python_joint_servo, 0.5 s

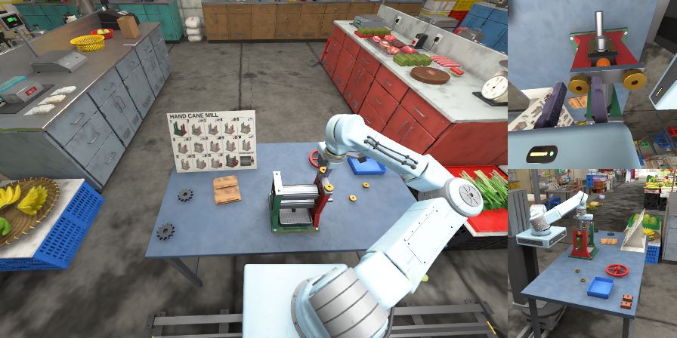R joints 61 87 112 123 156 -137 -162, 451 -74 251, 0 -1 -100, -99 -16 0, 40. Torso joints 595. Base. Head 0 49. Camera 18 185 779, 65 0 -76, 0 -100 0
arm.servo_j([1.060, 1.526, 1.959, 2.152, 2.726, -2.387, -2.833])
arm.gripper.move(0.040)
torso.move(0.595)
base.move(0.000, 0.000, 0.000)
head.move(-0.002, 0.860)

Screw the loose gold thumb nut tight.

arm.servo_j([1.051, 1.526, 1.955, 2.136, 2.721, -2.389, -2.839])
arm.gripper.move(0.016)
